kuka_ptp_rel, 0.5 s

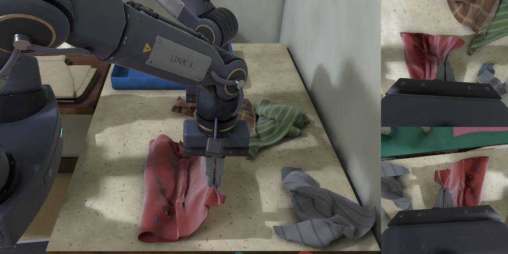R joints 8 40 19 94 -39 57 -52, 502 -184 101, 0 0 -100, -99 12 0, 3. L joints -24 56 3 75 -24 61 -57, 524 -19 102, 0 0 -100, 99 -12 0, 2. Torso joints 490. Base. Camera 398 -712 611, 9 80 -59, 99 -11 0

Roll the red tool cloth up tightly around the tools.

R: PTP_REL {A1 -0.42, A2 -7.64, A3 0.97, A4 9.21, A5 1.01, A6 -1.85, A7 2.75}
R: GRIP(3.2)
L: PTP_REL {A1 -2.75, A2 -7.46, A3 -0.21, A4 10.29, A5 -0.43, A6 -2.48, A7 4.24}
L: GRIP(3.0)
